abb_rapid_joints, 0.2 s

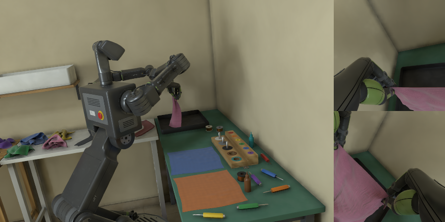R joints 115 3 -110 92 -112 79 -69, 537 52 221, 18 3 -98, 94 -28 16, 0, tips 16 47 123, 22 54 127, 3 45 125, -13 47 122, -28 49 109. L joints 98 44 -95 82 -102 49 -141, 646 198 218, 11 -19 -98, -98 14 -13, 0, tips 12 -44 124, 22 -51 126, 2 -49 125, -13 -47 122, -28 -48 109. Torso joints 351. Base. Camera -694 -1220 663, 64 71 -29, 71 -69 -12
T_ROB_R: MoveAbsJ [114.9,2.6,-110.0,91.5,-112.2,79.4,-69.2], vmax, fine, tool0;
T_ROB_R: g_MoveTo 0.0;
T_ROB_R: Set_thumb [15.7,46.6,123.1];
T_ROB_R: Set_index [22.1,53.5,126.6];
T_ROB_R: Set_middle [2.9,45.0,124.7];
T_ROB_R: Set_ring [-12.5,47.0,122.0];
T_ROB_R: Set_little [-28.1,49.1,109.3];
T_ROB_L: MoveAbsJ [98.3,44.0,-94.7,82.2,-102.4,49.3,-140.9], vmax, fine, tool0;
T_ROB_L: g_MoveTo 0.0;
T_ROB_L: Set_thumb [12.2,-44.3,123.5];
T_ROB_L: Set_index [21.5,-50.6,125.8];
T_ROB_L: Set_middle [1.7,-49.4,124.8];
T_ROB_L: Set_ring [-12.7,-47.2,121.6];
T_ROB_L: Set_little [-27.8,-48.4,109.2];
Set_torso [351.3];
Set_base [0.0,0.0,0.0];

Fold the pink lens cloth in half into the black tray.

T_ROB_R: MoveAbsJ [113.8,3.6,-111.1,90.8,-113.5,77.9,-69.9], vmax, fine, tool0;
T_ROB_R: g_MoveTo 0.5;
T_ROB_R: Set_thumb [20.9,82.2,100.3];
T_ROB_R: Set_index [18.1,25.9,112.8];
T_ROB_R: Set_middle [5.7,35.3,118.9];
T_ROB_R: Set_ring [-12.5,47.5,122.0];
T_ROB_R: Set_little [-28.0,49.0,109.3];
T_ROB_L: MoveAbsJ [97.1,41.7,-94.8,79.4,-102.9,48.1,-140.9], vmax, fine, tool0;
T_ROB_L: Set_thumb [20.3,-82.7,100.6];
T_ROB_L: Set_index [18.0,-25.7,113.2];
T_ROB_L: Set_middle [5.2,-38.4,118.7];
